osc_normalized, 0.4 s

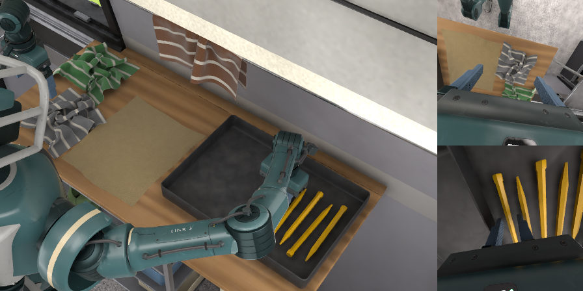R 525 -377 32, 0 0 -100, -4 -100 0, 30. L 316 230 244, 0 0 -100, 0 100 0, 110. Base. Camera -255 -763 1290, 51 38 -78, 60 -80 0

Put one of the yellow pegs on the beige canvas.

[-0.001, 0.006, -0.067, 0.000, 0.000, 0.000, 0.46, 0.000, 0.000, 0.000, 0.000, 0.000, 0.000, -1.00, 0.000, 0.000, 0.000]
